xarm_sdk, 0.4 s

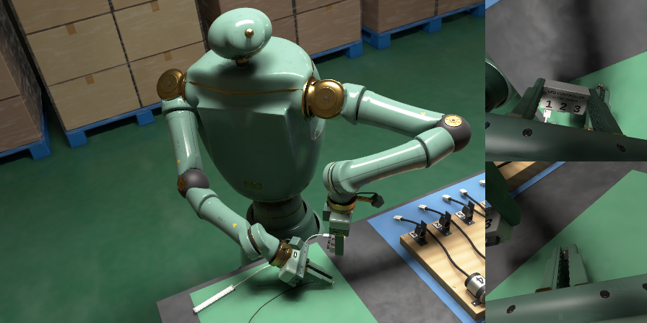R 414 307 15, -14 81 -57, 99 17 0, 9. L 334 326 78, 2 -5 -100, 99 13 1, 59. Camera 1209 585 1011, -71 -41 -58, -40 91 -15
right.set_servo_cartesian([414.0, 306.9, 15.0, 179.9, -55.5, 99.8])
right.set_gripper_position(70)
left.set_servo_cartesian([334.4, 325.6, 77.6, 179.3, 2.8, 97.5])
left.set_gripper_position(457)

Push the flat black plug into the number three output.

right.set_servo_cartesian([415.0, 291.8, 32.2, 179.8, -55.3, 99.5])
right.set_gripper_position(1)
left.set_servo_cartesian([334.7, 325.7, 77.5, 179.3, 2.9, 97.5])
left.set_gripper_position(379)
